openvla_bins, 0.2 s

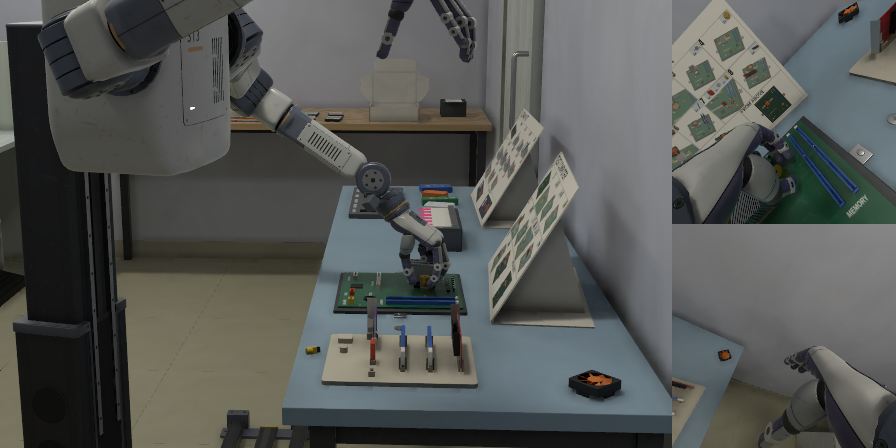R 122 -238 1436, 0 97 23, 96 6 -28, 96, tips 15 -12 123, 21 106 124, 4 106 125, -13 107 122, -28 104 102. L 173 110 2092, 0 97 23, -96 -6 26, 24, tips 15 -28 124, 24 -66 125, 6 -68 125, -10 -40 66, -21 -39 60. Base. Camera 1431, 0 -97 -23

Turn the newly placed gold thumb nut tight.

128 128 128 128 128 128 255 128 128 128 128 128 128 128 128 128 128 128 128 128 128 128 139 127 133 128 128 128 59 128 128 128 128 128 128 128 128 128 128 128 128 128 128 128 128 128 128
